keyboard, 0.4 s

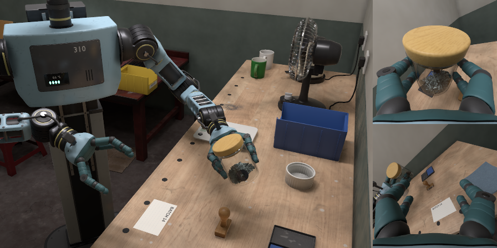R -170 529 713, 85 34 -40, -52 57 -64, 94, tips 19 -55 131, 19 55 131, -19 55 131, -19 -55 131. L 134 536 759, 24 8 -97, -88 43 -18, 70, tips 19 42 131, 19 -44 131, -19 -44 131, -19 43 131. Camera 1527, 0 49 87, 100 -1 0

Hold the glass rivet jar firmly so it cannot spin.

R> d41 r27 w24 i15 e6 j4 L> a78 r2 s4 i1 e11 l11 x14
